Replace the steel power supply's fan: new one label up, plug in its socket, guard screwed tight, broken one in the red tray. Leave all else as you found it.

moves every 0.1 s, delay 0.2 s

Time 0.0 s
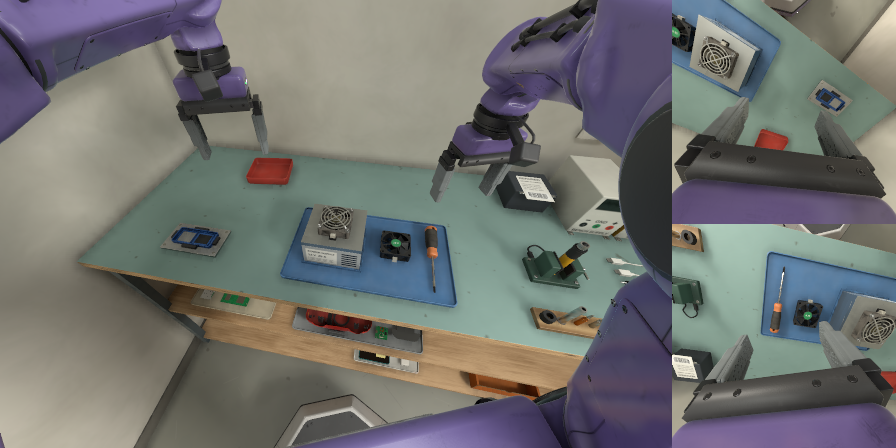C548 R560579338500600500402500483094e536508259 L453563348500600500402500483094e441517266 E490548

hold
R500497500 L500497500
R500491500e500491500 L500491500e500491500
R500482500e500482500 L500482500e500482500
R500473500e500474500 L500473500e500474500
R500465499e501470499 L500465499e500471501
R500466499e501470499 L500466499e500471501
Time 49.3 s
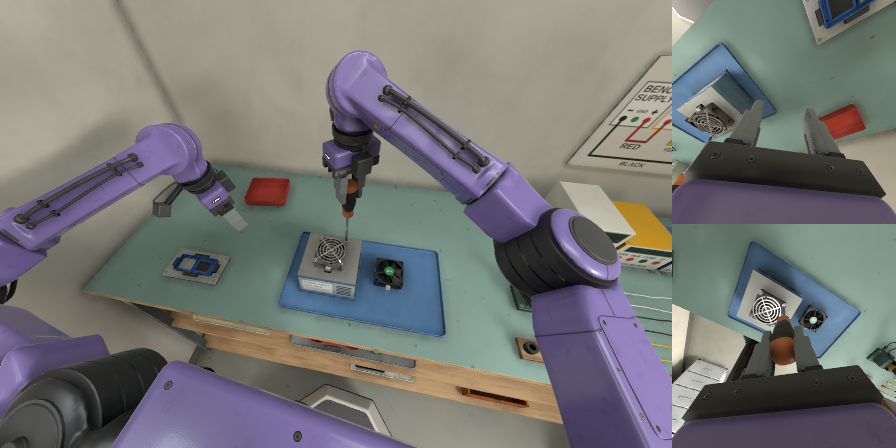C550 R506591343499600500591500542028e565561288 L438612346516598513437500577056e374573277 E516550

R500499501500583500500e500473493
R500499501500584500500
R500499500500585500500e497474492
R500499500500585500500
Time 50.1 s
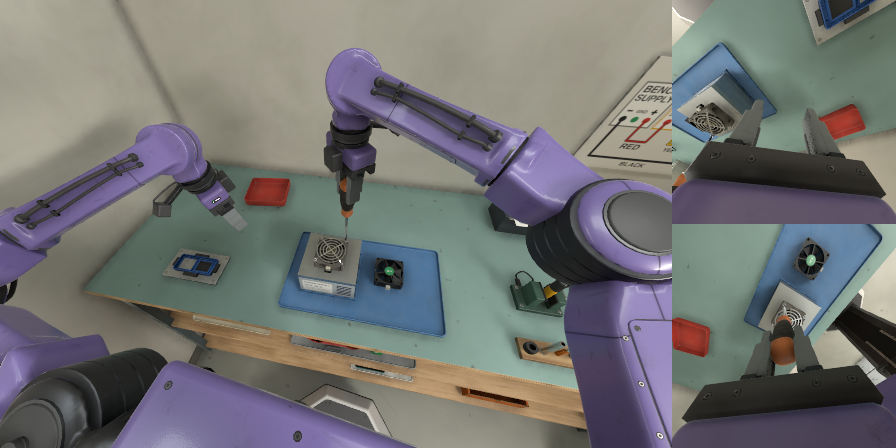C550 R506590343501600500530500405028e564546283 L438612346516598513437500577056e374573277 E516550

R501499501500585500500e490481491
R501499501500585500500e490484491
R501499501500585500500
R501499500500585500500
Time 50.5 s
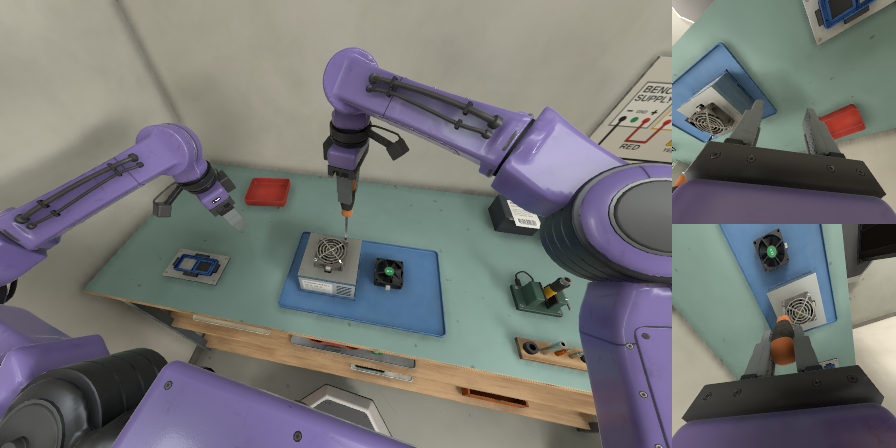C550 R506591344501600500444500417028e561540280 L438612346516598513437500577056e374573277 E516550

R501499500500584500500e488484489
R501499500500584500500
R502499500500584500500
R501499500500585501500e486485488
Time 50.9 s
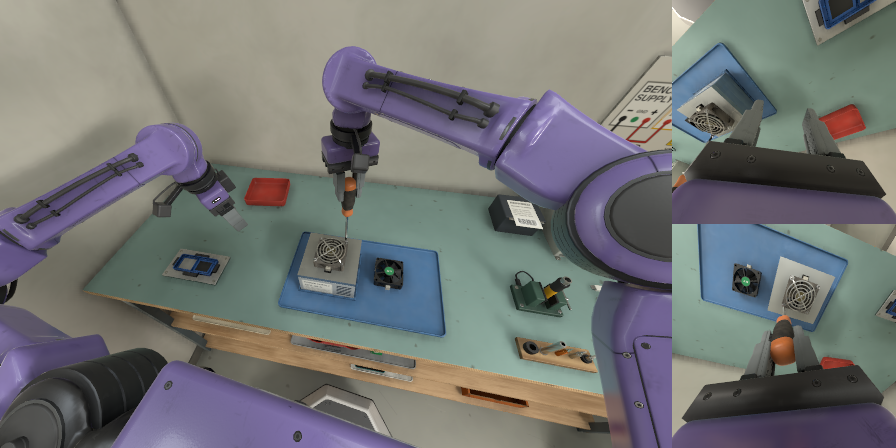C550 R506590344500600499400500491028e557535277 L438612346516598513437500577056e374573277 E516550

R501499500500585500500
R501499499500581500500
R501499499500560500500
R501499499500536500500
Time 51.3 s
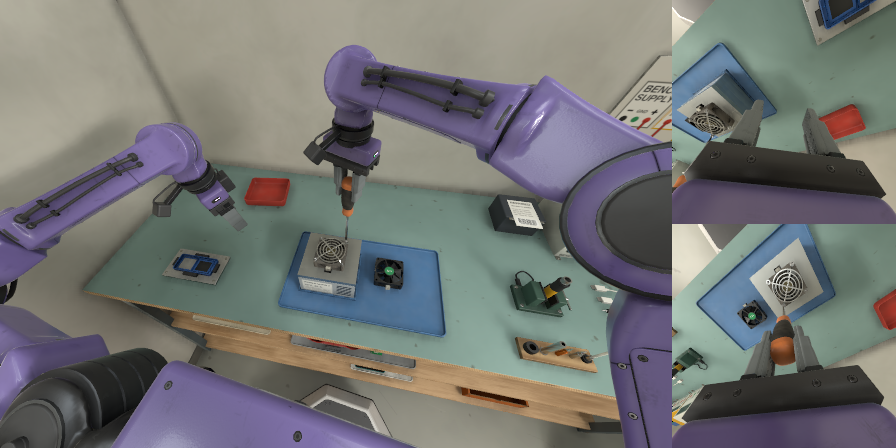C550 R506590344499600499431500572028e552530273 L438612346516598513437500577056e374573277 E516550

hold
hold
R500500500
R500500500
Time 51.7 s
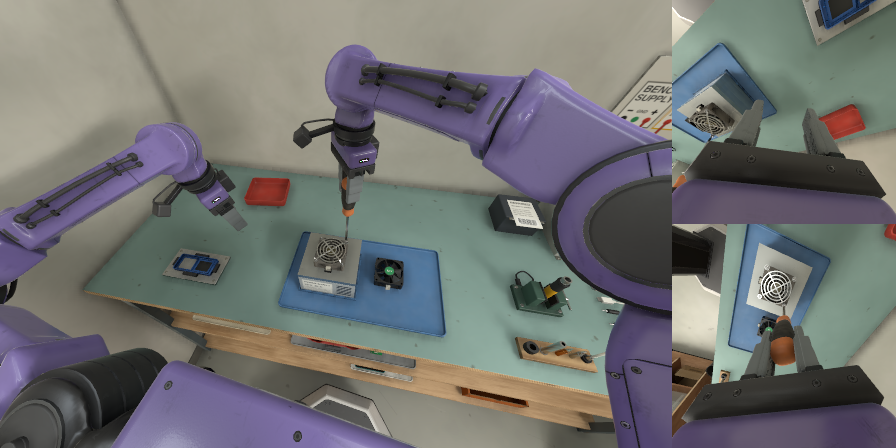C550 R507590343499600499466500594028e550528272 L438612346516598513437500577056e374573277 E516550

R500501500
R500503500
R500506500500496500500
R500506500500475500500e509505506
R500504500500451500500e514509510
